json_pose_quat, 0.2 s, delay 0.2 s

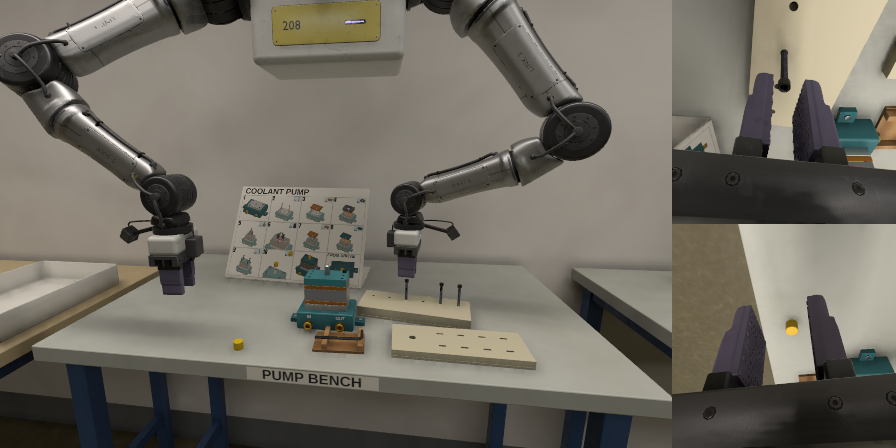R 219 -272 990, 0 0 -100, -100 -8 0, 34. L 5 177 959, 0 0 -100, 98 -19 0, 19. Base. Camera 817 111 1240, -97 -13 -21, -13 99 -1
{"right": {"position": [0.219, -0.272, 0.990], "rotation": [0.000, 0.736, -0.677, 0.000], "gripper": 0.034}, "left": {"position": [0.005, 0.177, 0.959], "rotation": [0.001, -0.771, -0.636, 0.000], "gripper": 0.019}, "base": [0.000, 0.000, 0.000]}

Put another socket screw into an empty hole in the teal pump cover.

{"right": {"position": [0.219, -0.271, 0.990]}, "left": {"position": [0.005, 0.177, 0.945], "rotation": [0.001, -0.772, -0.635, 0.000]}}
